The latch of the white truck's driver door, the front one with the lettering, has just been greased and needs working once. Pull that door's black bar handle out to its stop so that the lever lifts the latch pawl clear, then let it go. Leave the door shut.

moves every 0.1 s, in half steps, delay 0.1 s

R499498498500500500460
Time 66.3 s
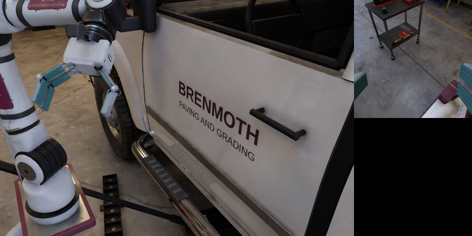C529 R451561368481561423402497521120e378539437

R515502505506496498460
R538508515510490494460
R562516525517484489460
R579522531523478487465
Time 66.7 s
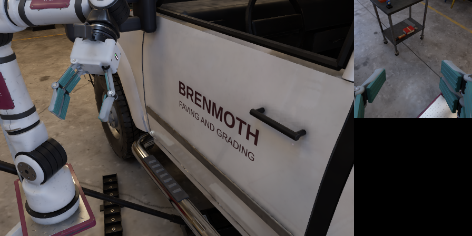C529 R459563371489567427401500514064e381538435

R589522533524476486500
R590522535524476486500
R590522535524476486500
R592524536526474485500
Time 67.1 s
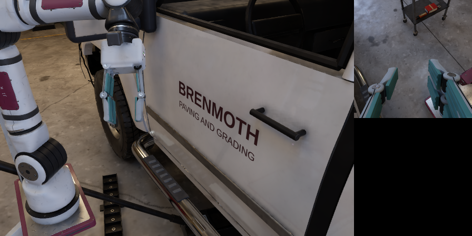C529 R476568378506578438400508500044e387537432

R592524536526474485500
R590522535526476485500
R590522535526476485500
R590520535526476483500
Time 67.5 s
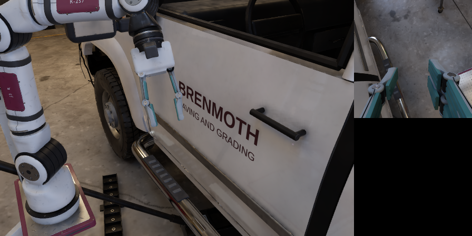C529 R499574386526587459404521483044e398537428

R590520535526476483500
R590522537526474485500
R588520536524476484500
R590520535526476483500
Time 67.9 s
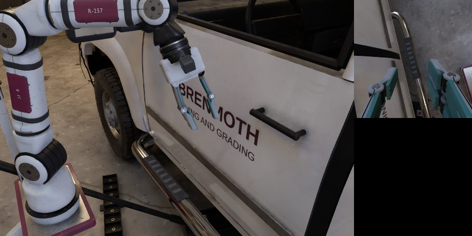C529 R516579393540589479410533472044e406537426

R588520536526476483500
R590520535526476483500
R588520536526476485500
R590520535526474485500e567522462
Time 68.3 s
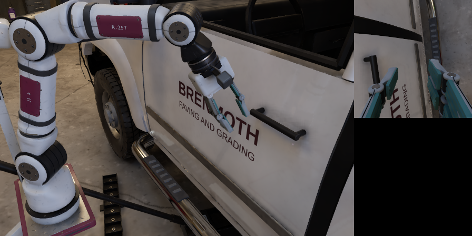C529 R536584402551586503420549465044e418540423

R585518535524476484500e563526459
R579516531524478484500e561530465
R567514527521482487500e555528469
R549508519515486490500e543524474
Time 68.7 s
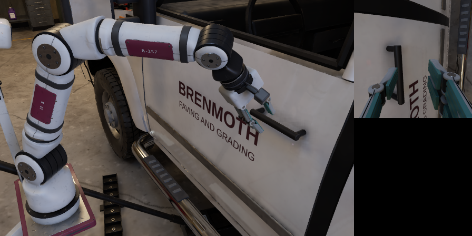C529 R554589409556578527432562462044e433546415

R528502510510492492500
R510500504
hold
R496496501500500500500
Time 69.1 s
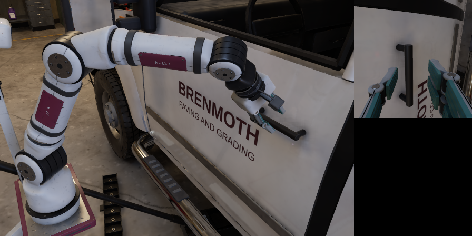C529 R560590411558574534436567462044e439549411

R496496501500500500492
R507506508
R520520518
R533534528500498500500
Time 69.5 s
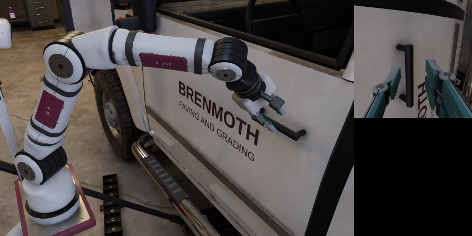C529 R561591412558574534436567462036e440549411

R536538531
R536540531
R536542531
R532540526
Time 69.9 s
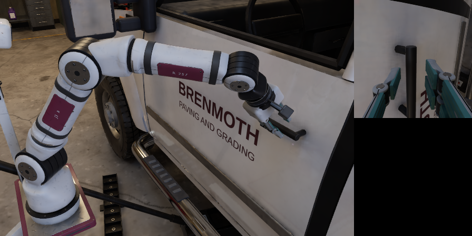C529 R570601419557574535437567462036e447553412

R529536523
R522528517
R516522513
R510514509
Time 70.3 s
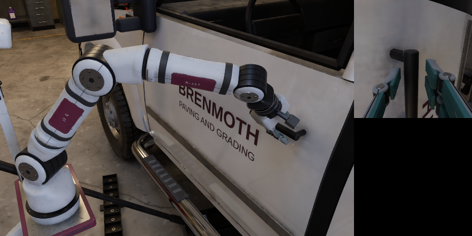C529 R576609423557574535437567461036e453558413

R507508508
R504504505
hold
hold
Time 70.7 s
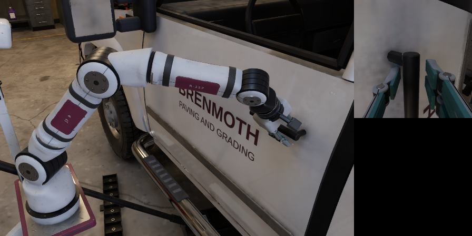C529 R578611425557574535437567462036e455559413

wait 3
R496492500
hold
hold
R497496499
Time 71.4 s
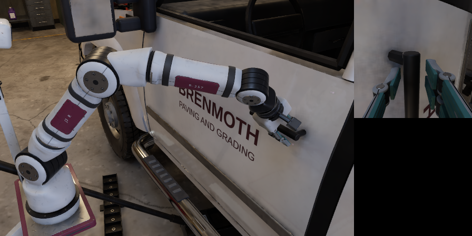C529 R578611425558574535437567462036e455559413

hold
R498496501500500500464
R498496501
hold
hold
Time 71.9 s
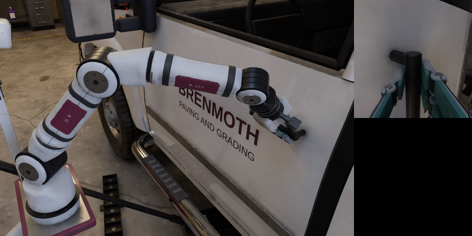C529 R578611425558574535437567461021e455559413

hold
R491496499500504500500
R483496500500510500500
R477496501500516500500
R474496504501518502500
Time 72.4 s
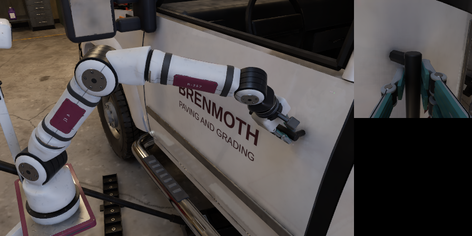C529 R576611424559574532435568464021e452556415

R473496507501520502500
R471496509501520502500
R475496512501518502500
R476496514501516502500
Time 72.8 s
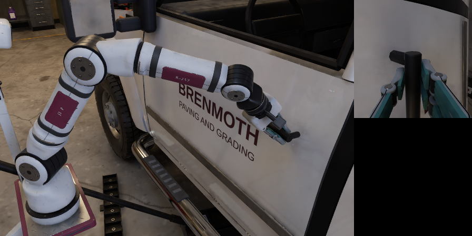C529 R573610424563574524432568472021e447553418

R479496517503512501500
R480496519505510502500
hold
hold
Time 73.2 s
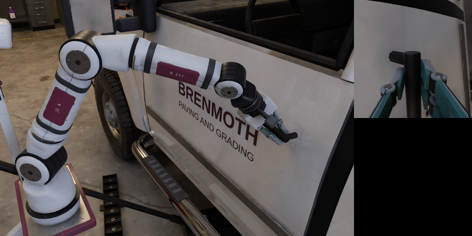C529 R571610423565574518430567477022e444551421

R484496526
R489496530
R493498535
R496498538
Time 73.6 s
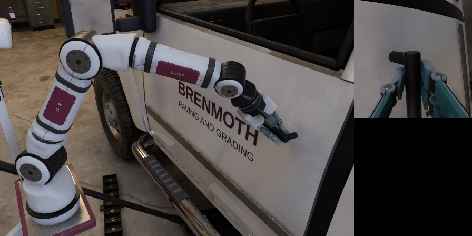C529 R572610423565574518430567477021e445551422

R500496537507500501500
R503498535507496501500
R510496530507486501500
R516496524507476501500
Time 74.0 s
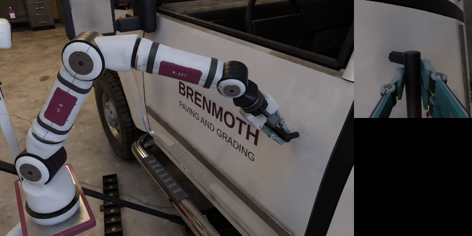C529 R573610424564574520430567474021e448553420

R516496517507470501500
R513496510506470504500
R505494507506482504500
hold
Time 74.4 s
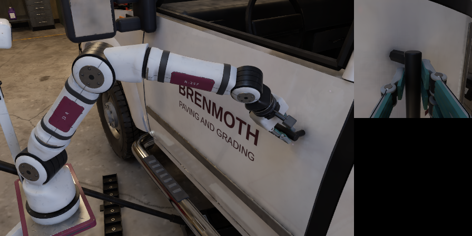C529 R578611425560574532437568462021e454558414

hold
R495494504503498501515
R495494504
hold
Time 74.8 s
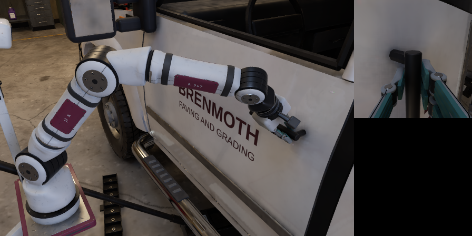C529 R578611425558574534437568461023e455559413

R497496499501500502500
R496496500
R490486496
R480472489
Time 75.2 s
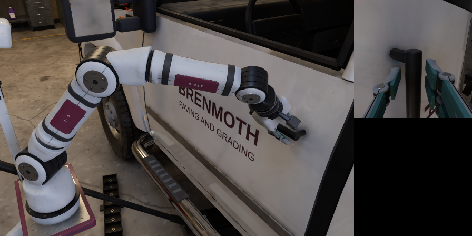C529 R577610425557574535437567462036e455559413

R467456481
R455442475
R446430468
R442426467
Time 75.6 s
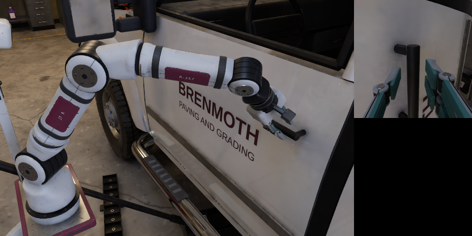C529 R571602421558574535437567462036e449554413

R445428470
R452436472
R463452478
R475466486
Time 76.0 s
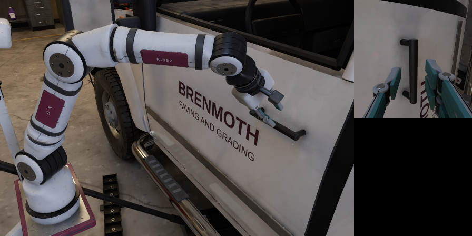C529 R560588415558574535437567462036e439549412

R489484494
R494492496
hold
hold
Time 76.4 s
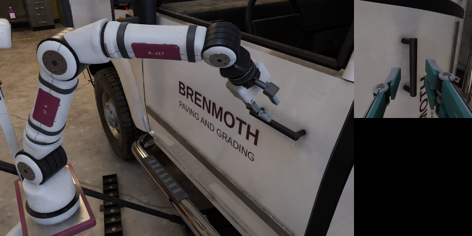C529 R557584413557574535437567462036e437548412

hold
hold
hold
hold
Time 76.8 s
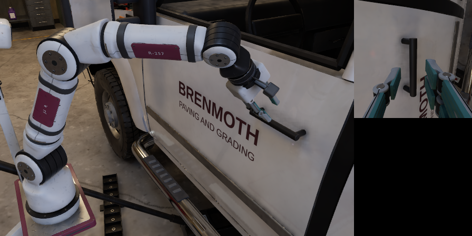C529 R557584413557574535437567462036e437548412

hold
hold
hold
hold
